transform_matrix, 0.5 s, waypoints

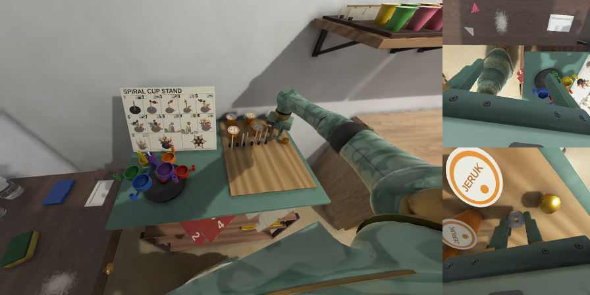R 542 -483 49, 0 0 -100, -76 -64 0, 28. L 361 386 347, 0 0 -100, 89 -45 0, 110. Base. Camera 125 -28 577, 62 -24 -75, -36 -93 0
right matrix: 0.645 -0.764 -0.001 0.542 -0.764 -0.645 -0.004 -0.483 0.003 0.004 -1.000 0.049; gripper: 0.028
left matrix: 0.455 0.891 0.002 0.361 0.891 -0.455 -0.002 0.386 -0.001 0.003 -1.000 0.347; gripper: 0.110
base: 0.000 0.000 0.000

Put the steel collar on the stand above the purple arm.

right matrix: 0.704 -0.710 -0.002 0.540 -0.710 -0.704 0.003 -0.432 -0.004 -0.001 -1.000 0.160; gripper: 0.025
left matrix: 0.455 0.891 0.003 0.361 0.891 -0.455 -0.002 0.387 0.000 0.004 -1.000 0.347
